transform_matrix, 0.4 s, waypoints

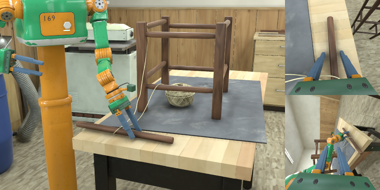R 285 -107 261, 43 87 -23, -10 -21 -97, 28. L 439 189 19, 39 33 -86, 66 -75 1, 50. Camera 1485 -257 499, -87 40 -28, 42 91 -1
right matrix: 0.897 -0.101 0.431 0.285 -0.443 -0.207 0.872 -0.107 0.001 -0.973 -0.230 0.261; gripper: 0.028
left matrix: 0.645 0.658 0.389 0.439 0.570 -0.753 0.329 0.189 0.509 0.009 -0.861 0.019; gripper: 0.050

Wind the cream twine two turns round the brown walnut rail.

right matrix: 0.897 -0.101 0.431 0.284 -0.443 -0.207 0.872 -0.108 0.001 -0.973 -0.230 0.261; gripper: 0.044
left matrix: 0.646 0.658 0.388 0.439 0.570 -0.753 0.328 0.190 0.508 0.009 -0.861 0.019; gripper: 0.010
